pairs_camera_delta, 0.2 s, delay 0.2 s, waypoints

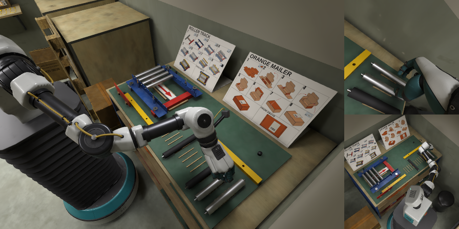R 169 201 641, 7 68 73, 57 57 -59, 34, tips 15 22 124, 24 71 126, 6 71 126, -10 40 66, -22 39 59. Base. Camera 757, -6 -68 -73

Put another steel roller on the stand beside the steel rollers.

position x=+1 y=+15 z=+17 rotation rx=+0.1 ry=-0.4 rz=-0.4 grip=+1 thumb thumb_x=+0 thumb_y=+0 thumb_z=+0 index index_x=+0 index_y=+1 index_z=+0 middle middle_x=+0 middle_y=+1 middle_z=+0 ring ring_x=+0 ring_y=+0 ring_z=+0 little little_x=+1 little_y=+0 little_z=+0 | base forward=+0 left=-1 turn_left=+0.0
